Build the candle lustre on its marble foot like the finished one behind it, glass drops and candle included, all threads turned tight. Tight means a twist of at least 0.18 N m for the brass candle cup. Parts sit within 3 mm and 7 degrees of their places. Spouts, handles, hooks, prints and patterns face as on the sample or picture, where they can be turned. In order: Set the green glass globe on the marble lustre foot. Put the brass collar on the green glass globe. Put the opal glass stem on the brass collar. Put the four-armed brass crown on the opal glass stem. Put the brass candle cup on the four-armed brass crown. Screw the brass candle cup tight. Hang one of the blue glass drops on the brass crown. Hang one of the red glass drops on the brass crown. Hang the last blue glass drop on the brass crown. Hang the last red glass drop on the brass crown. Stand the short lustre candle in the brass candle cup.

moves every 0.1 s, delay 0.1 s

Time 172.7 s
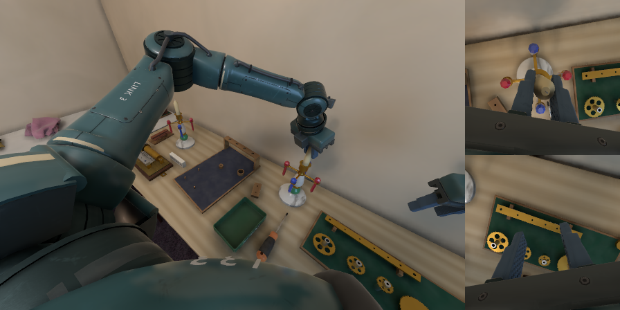C542 R613585298506597525598500479044e627527211 L563584346538590520547500412019e469517336 E532542

L499515500e504503500
L500515500500500501500
L500513500
L499513500
L499515500
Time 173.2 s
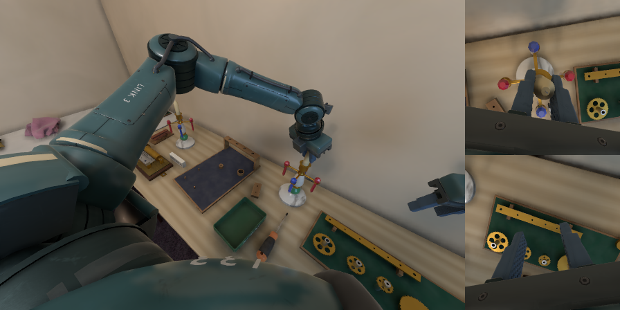C542 R613585298506597525598500479044e627527211 L563588346538590520547500412019e470518336 E532542

L499516501
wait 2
L499512501
L499509501
L500506500
L500504500500500501515
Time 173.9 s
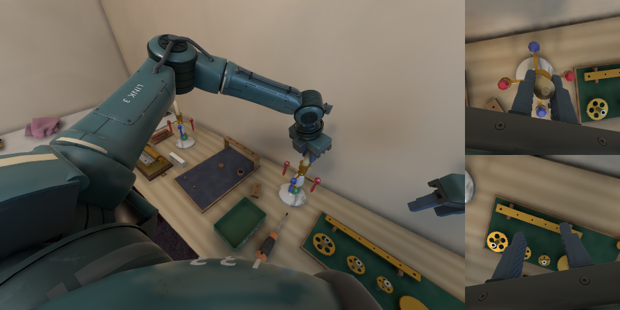C542 R613585298506597525598500479044e627527211 L563588346538590520547500412019e470518336 E532542

L500503500
hold
L500499500
L499498500
L498495500
